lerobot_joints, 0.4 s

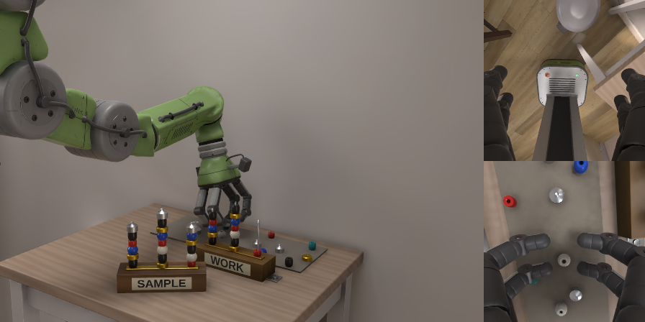R joints 39 6 50 41 120 123 -37, 404 -554 856, -22 -20 -96, -68 74 1, 27, tips 18 -22 131, 18 21 131, -18 22 131, -18 -22 131. L joints -29 -13 87 38 120 148 -122, 459 -10 987, 0 0 -100, 0 -100 0, 126, tips 18 74 147, 18 -74 147, -18 -74 147, -18 74 147. Torso joints 742. Base. Camera -658 -377 1253, 96 -18 -23, -18 -98 3
{"right_j1.pos": 39.0, "right_j2.pos": 6.4, "right_j3.pos": 49.8, "right_j4.pos": 40.5, "right_j5.pos": 120.2, "right_j6.pos": 122.9, "right_j7.pos": -36.6, "right_grip.pos": 21, "right_thumb_x.pos": 18.4, "right_thumb_y.pos": -21.7, "right_thumb_z.pos": 131.0, "right_index_x.pos": 18.4, "right_index_y.pos": 21.2, "right_index_z.pos": 130.7, "right_middle_x.pos": -18.4, "right_middle_y.pos": 21.9, "right_middle_z.pos": 130.7, "right_ring_x.pos": -18.4, "right_ring_y.pos": -21.8, "right_ring_z.pos": 130.7, "left_j1.pos": -28.7, "left_j2.pos": -12.7, "left_j3.pos": 87.2, "left_j4.pos": 38.3, "left_j5.pos": 119.5, "left_j6.pos": 148.4, "left_j7.pos": -121.8, "left_grip.pos": 100, "left_thumb_x.pos": 18.4, "left_thumb_y.pos": 74.0, "left_thumb_z.pos": 146.6, "left_index_x.pos": 18.4, "left_index_y.pos": -74.1, "left_index_z.pos": 146.5, "left_middle_x.pos": -18.4, "left_middle_y.pos": -74.1, "left_middle_z.pos": 146.5, "left_ring_x.pos": -18.4, "left_ring_y.pos": 74.1, "left_ring_z.pos": 146.5, "t1.pos": 742.0, "forward.pos": 0.0, "left.pos": 0.0, "turn_left.pos": 0.0}

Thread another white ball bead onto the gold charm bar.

{"right_j1.pos": 39.1, "right_j2.pos": 6.7, "right_j3.pos": 48.2, "right_j4.pos": 40.8, "right_j5.pos": 121.4, "right_j6.pos": 121.1, "right_j7.pos": -35.3, "right_grip.pos": 21, "right_thumb_x.pos": 18.4, "right_thumb_y.pos": -21.3, "right_thumb_z.pos": 131.2, "right_index_x.pos": 18.4, "right_index_y.pos": 22.0, "right_index_z.pos": 130.3, "right_middle_x.pos": -18.4, "right_middle_y.pos": 22.4, "right_middle_z.pos": 130.6, "right_ring_x.pos": -18.4, "right_ring_y.pos": -22.1, "right_ring_z.pos": 130.2, "left_j1.pos": -28.7, "left_j2.pos": -12.6, "left_j3.pos": 87.2, "left_j4.pos": 38.3, "left_j5.pos": 119.5, "left_j6.pos": 148.4, "left_j7.pos": -121.8, "left_grip.pos": 100, "left_thumb_x.pos": 18.4, "left_thumb_y.pos": 74.0, "left_thumb_z.pos": 146.6, "left_index_x.pos": 18.4, "left_index_y.pos": -74.1, "left_index_z.pos": 146.5, "left_middle_x.pos": -18.4, "left_middle_y.pos": -74.1, "left_middle_z.pos": 146.5, "left_ring_x.pos": -18.4, "left_ring_y.pos": 74.1, "left_ring_z.pos": 146.5, "t1.pos": 742.0, "forward.pos": 0.1, "left.pos": -0.1, "turn_left.pos": 0.0}
